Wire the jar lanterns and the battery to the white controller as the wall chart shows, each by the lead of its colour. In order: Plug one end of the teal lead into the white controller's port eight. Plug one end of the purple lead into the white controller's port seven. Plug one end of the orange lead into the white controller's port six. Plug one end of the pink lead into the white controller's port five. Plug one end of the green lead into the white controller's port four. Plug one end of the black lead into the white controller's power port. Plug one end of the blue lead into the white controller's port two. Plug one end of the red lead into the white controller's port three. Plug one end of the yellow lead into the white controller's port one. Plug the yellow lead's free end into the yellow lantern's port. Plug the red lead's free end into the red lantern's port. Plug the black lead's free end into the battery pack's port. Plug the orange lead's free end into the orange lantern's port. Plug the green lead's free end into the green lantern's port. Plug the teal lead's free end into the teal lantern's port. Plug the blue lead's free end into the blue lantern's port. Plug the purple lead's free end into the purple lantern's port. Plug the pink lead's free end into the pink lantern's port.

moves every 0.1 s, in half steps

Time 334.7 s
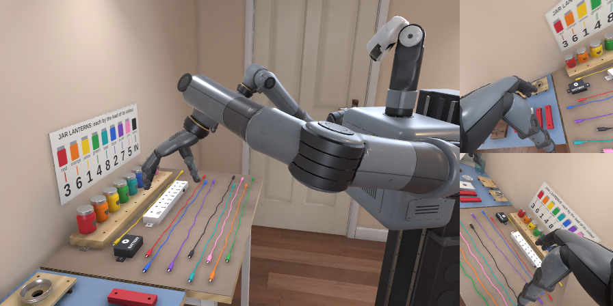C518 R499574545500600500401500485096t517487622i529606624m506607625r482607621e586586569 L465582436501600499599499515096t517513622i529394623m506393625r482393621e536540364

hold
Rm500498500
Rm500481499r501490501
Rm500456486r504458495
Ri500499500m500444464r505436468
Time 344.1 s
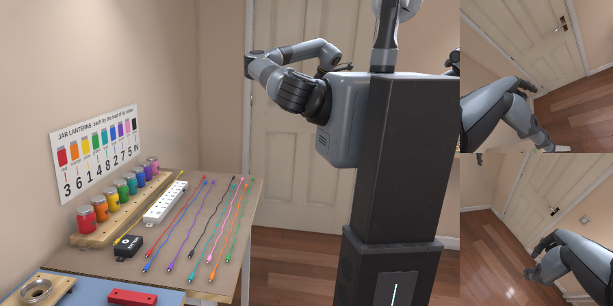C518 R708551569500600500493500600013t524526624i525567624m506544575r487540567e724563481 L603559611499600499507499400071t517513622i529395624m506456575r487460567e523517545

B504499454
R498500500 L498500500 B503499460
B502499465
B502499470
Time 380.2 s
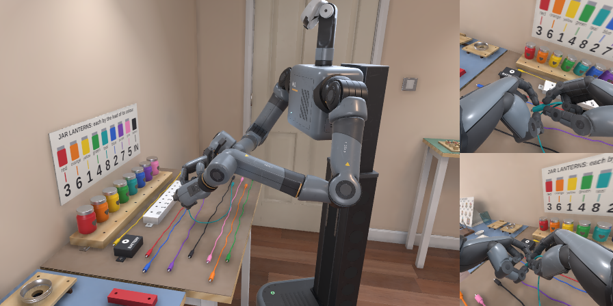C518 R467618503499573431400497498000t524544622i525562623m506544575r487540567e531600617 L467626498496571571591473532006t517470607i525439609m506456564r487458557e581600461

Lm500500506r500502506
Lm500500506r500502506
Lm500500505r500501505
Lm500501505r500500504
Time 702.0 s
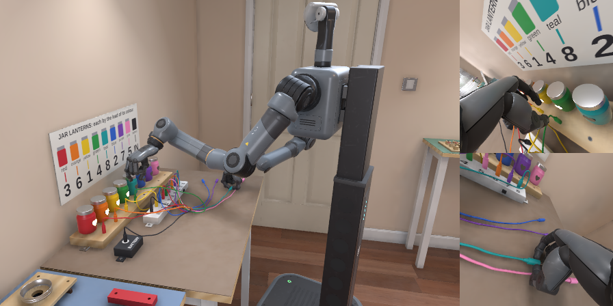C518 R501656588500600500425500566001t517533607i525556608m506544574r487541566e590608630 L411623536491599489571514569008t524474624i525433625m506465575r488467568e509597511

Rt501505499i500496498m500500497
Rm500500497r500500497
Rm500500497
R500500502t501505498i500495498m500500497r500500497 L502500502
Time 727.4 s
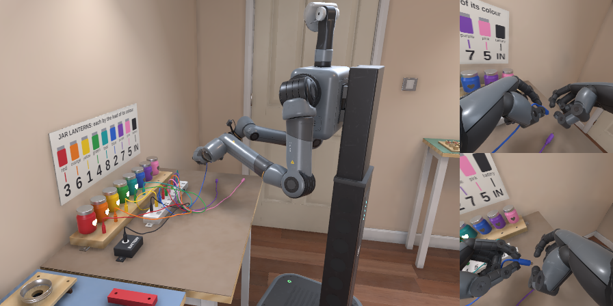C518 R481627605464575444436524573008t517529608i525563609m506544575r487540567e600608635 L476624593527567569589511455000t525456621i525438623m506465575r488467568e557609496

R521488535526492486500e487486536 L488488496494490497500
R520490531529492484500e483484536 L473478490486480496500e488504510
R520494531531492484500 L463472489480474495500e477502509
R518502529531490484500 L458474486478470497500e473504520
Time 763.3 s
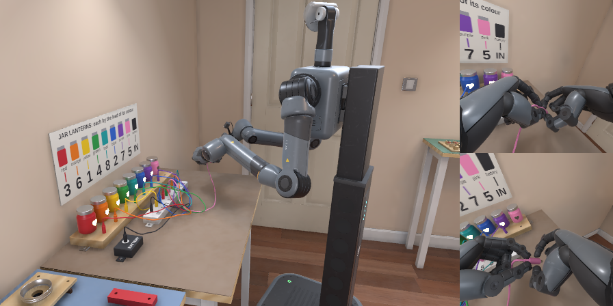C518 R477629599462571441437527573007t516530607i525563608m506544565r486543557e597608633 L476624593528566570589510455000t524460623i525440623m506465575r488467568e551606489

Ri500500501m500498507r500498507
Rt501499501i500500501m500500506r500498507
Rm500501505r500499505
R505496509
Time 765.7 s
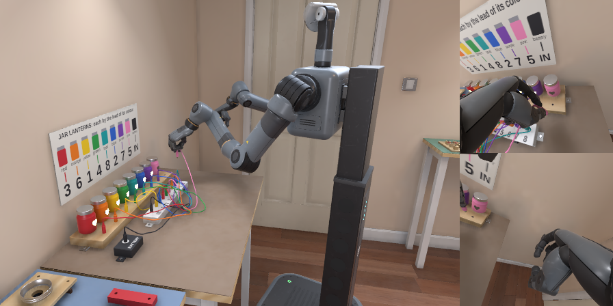C518 R487599650500600500416500554008t517529608i525563609m506544575r487540567e587583668 L439617604495597524592495539000t524460623i525441623m506465575r488467568e514600529

L455512516478472497500e446450551
L457518516478472497500e450446554
L459522516478470495500e459442563
L464526513480472495500
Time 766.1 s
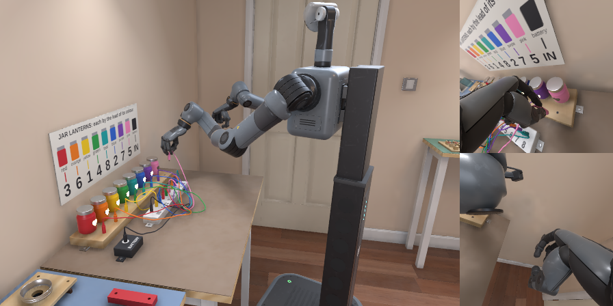C518 R487599650500600500416500554008t517529608i525563609m506544575r487540567e587583668 L430621607495600507581500559000t524460623i525441623m506465575r488467568e503588542

L470528512482474497500
L479530509486480498500
L483532506490488499500
L490534503496494499500
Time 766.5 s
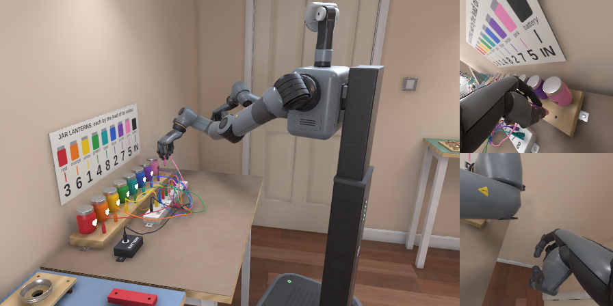C518 R487599650500600500416500554008t517529608i525563609m506544575r487540567e587583668 L425628608497600496573505569000t524460623i525441623m506465575r488467568e502578555

L494532501
L496524499
L500512500500500500500
hold
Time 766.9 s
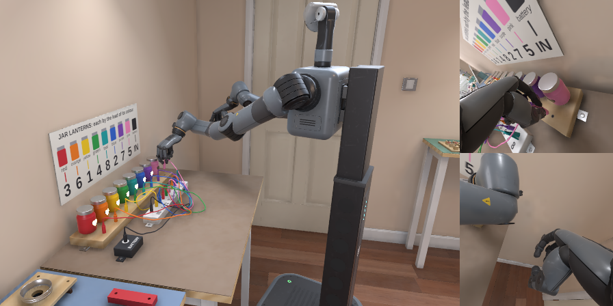C518 R487599650500600500416500554008t517529608i525563609m506544575r487540567e587583668 L425632608497600496572505569000t524460623i525441623m506465575r488467568e503576558

L500500502
hold
hold
hold
hold
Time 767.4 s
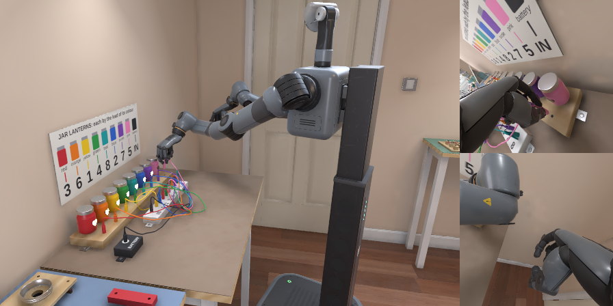C518 R487599650500600500416500554008t517529608i525563609m506544575r487540567e587583668 L425632608496600496572505569000t524460623i525441623m506465575r488467568e503576558

L500508502498500498500
L497518506497500495500
L497518506497500495500
L498514502
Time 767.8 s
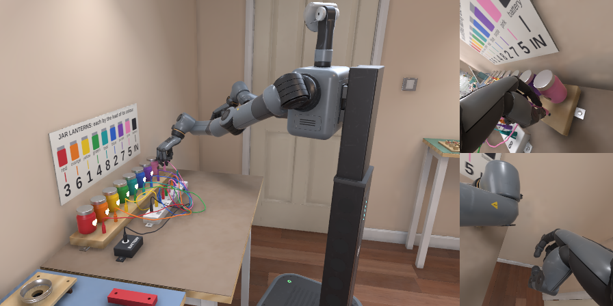C518 R487599650500600500416500554008t517529608i525563609m506544575r487540567e587583668 L424636609499600494572505569000t524460623i525441623m506465575r488467568e504572563

L498512498498498498500
L499510494
L499506496500500500500
L499508496
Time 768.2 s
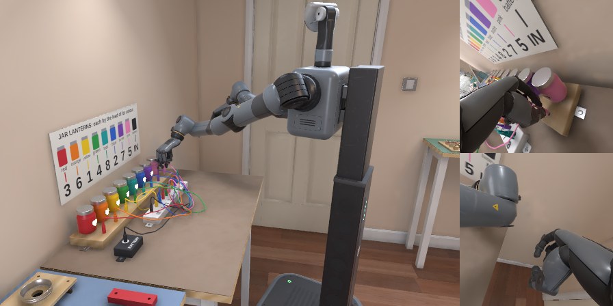C518 R487599650500600500416500554008t517529608i525563609m506544575r487540567e587583668 L424638608500600494572504569000t524460623i525441623m506465575r488467568e505570566

L499508496
L501508496
L503508496
L503512496
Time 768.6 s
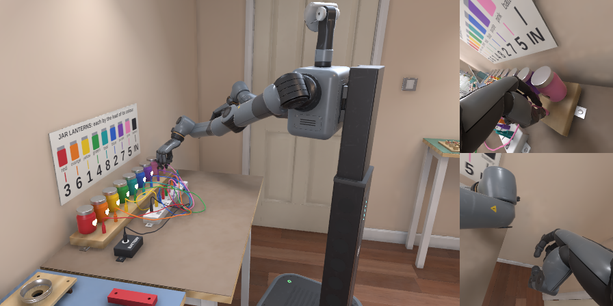C518 R487599650499600500416500554008t517529608i525563609m506544575r487540567e587583668 L424639608500600494572505569000t524459622i525440623m506465575r488467568e505570566

R500500500 L503516496
L502518498
hold
hold
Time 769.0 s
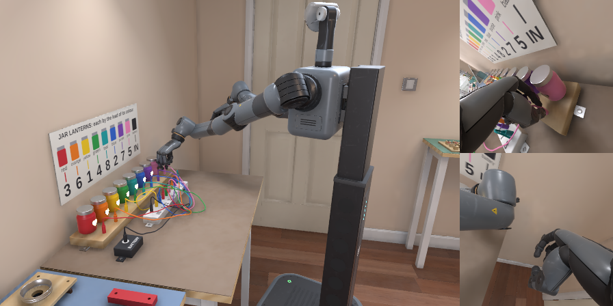C518 R487599650499600500416500554008t517529608i525563609m506544575r487540567e587583668 L424639608499600494572505569000t524459622i525440623m506465575r488467568e506569567

hold
hold
L501514494
L501518496e499500496
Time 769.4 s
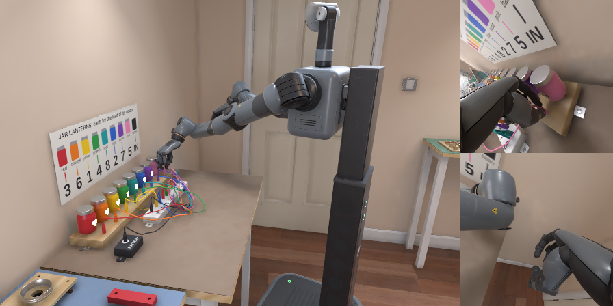C518 R487599650499600500416500554008t517529608i525563609m506544575r487540567e587583668 L424640608499600494572505569000t524459622i525440623m506465575r488467568e506569567

L503522496e502498502
L503524494e505496507
L501522496e504500503
L501522496e497504495
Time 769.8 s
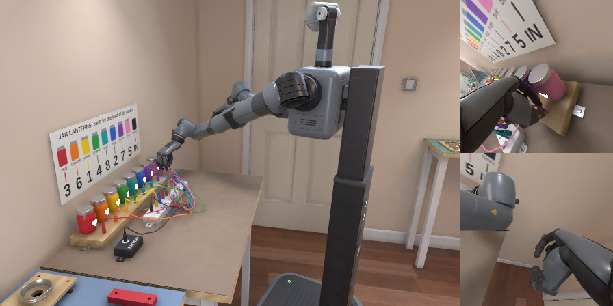C518 R487599650499600500416500554008t517529608i525563609m506544575r487540567e588583668 L424641608498600494572505569000t524459622i525440623m506465575r488467568e506568568

Le497506493
L503522494
L505518497e491514480
L503506496e481522465
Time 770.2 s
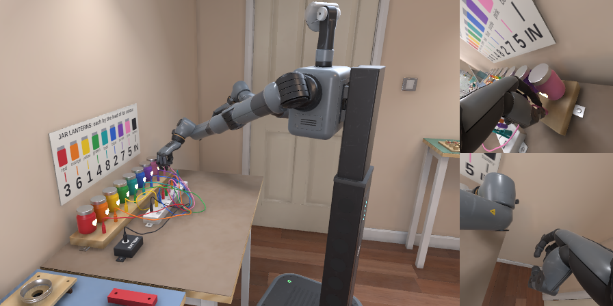C518 R487599650499600500416500554008t517529608i525563609m506544575r487540567e587583668 L424641608498600494572505569000t524459622i525440623m506465575r488467568e504568566

L501504494e486518474
Le497506492
L501504496
hold
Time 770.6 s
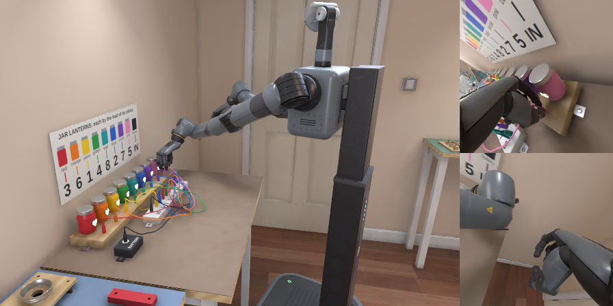C518 R487599650499600500416500554008t517529608i525563609m506544575r487540567e587583668 L424640608499600494572505569000t524459622i525440623m506465575r488467568e502570563

hold
Lt499510502i500497500
Lt502507501
Lt503508501
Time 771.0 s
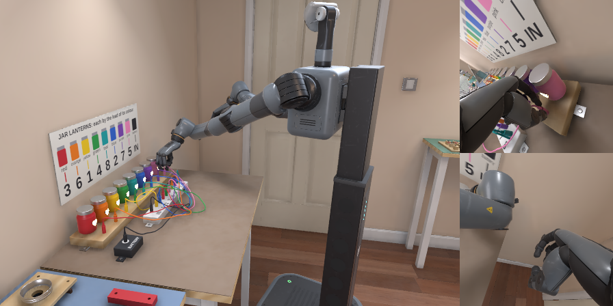C518 R487599650500600500416500554008t517529608i525563609m506544575r487540567e587583668 L424641607500600494572504569000t525465623i525438623m506465575r488467568e502570563

Lt503507501i500497500
Lt499507500i500497500
Lt497507500
Lt497506500i500496501
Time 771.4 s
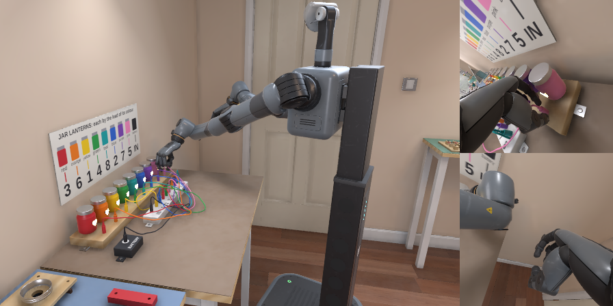C518 R487599650500600500416500554008t517529608i525563609m506544575r487540567e587583668 L424641607500600494572504569006t525473624i525435623m506465575r488467568e503570563

Lt499503500i500499501
hold
hold
L502482500
L504462499i500500501
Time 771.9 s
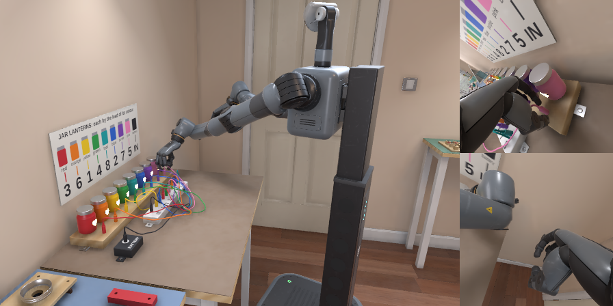C518 R487599650500600500416500554008t517529608i525563609m506544575r487540567e587583668 L424640608500600494572504569009t524475624i525434624m506465575r488467568e501571562

L511440495500502500500
L519426495500506500500i500499501
L527424492502518502500t500499500
L538430491501530504500
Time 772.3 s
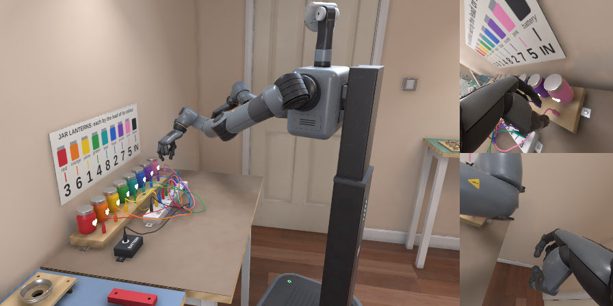C518 R487599650500600499416500554008t517529608i525563609m506544575r487540567e588583668 L428625607498600495576505565009t524475624i525433625m506465575r488467568e495575548

L544436488499538506500
L548440489499538506500
L550444489499538504500
L548446491499536504500e488502442
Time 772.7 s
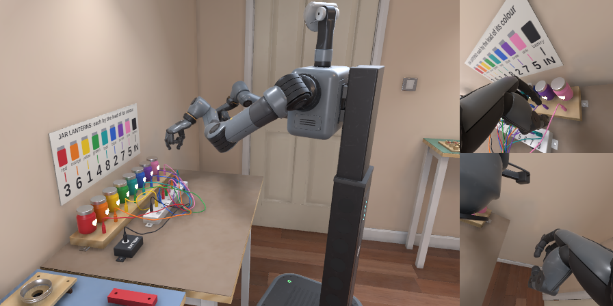C518 R487599650500600499416500554008t517529608i525563609m506544575r487540567e588583668 L438612605492600497591508541008t524474624i525433625m506465575r488467568e493581532

L539452493497532504500
L529464494498524502500
L516480498500514500500
hold
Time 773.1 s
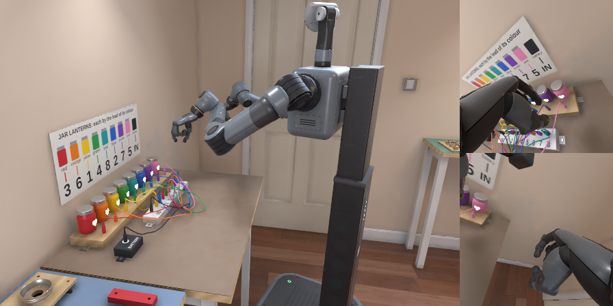C518 R487599650500600500416500554008t517529608i525563609m506544575r487540567e587583668 L444604603489599498596511525008t524474624i525433625m506465575r488467568e492580524

hold
hold
hold
hold
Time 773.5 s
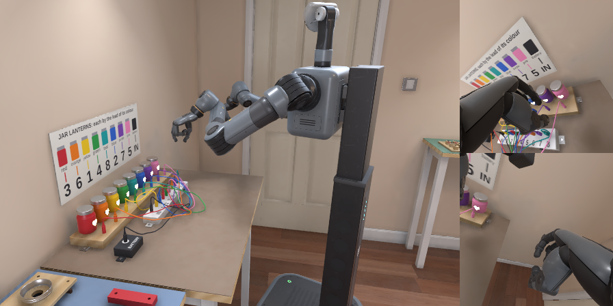C518 R487599650500600500416500554008t517529608i525563609m506544575r487540567e587583668 L444604604490599498596511524008t524474624i525433625m506465575r488467568e492580524

hold
hold
hold
hold
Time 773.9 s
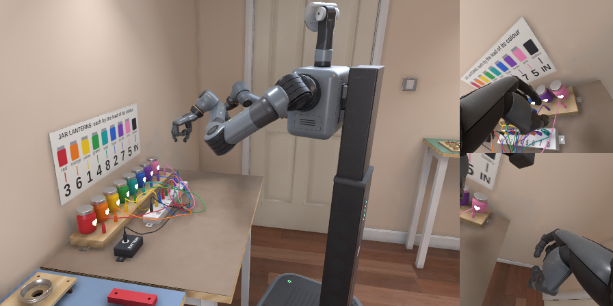C518 R487599650500600500416500554008t517529608i525563609m506544575r487540567e587583668 L444604604490599498596511524008t524474624i525433625m506465575r488467568e492580524

hold
hold
hold
hold
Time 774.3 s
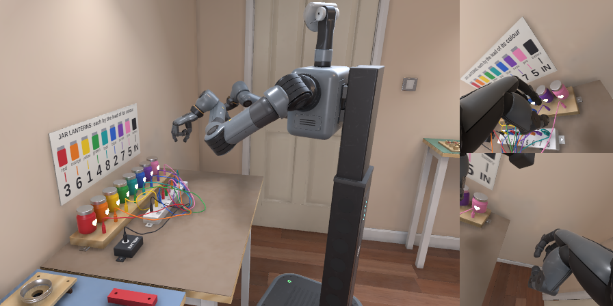C518 R487599650500600500416500554008t517529608i525563609m506544575r487540567e587583668 L444604604490599498596511524008t524474624i525433625m506465575r488467568e492580524

done
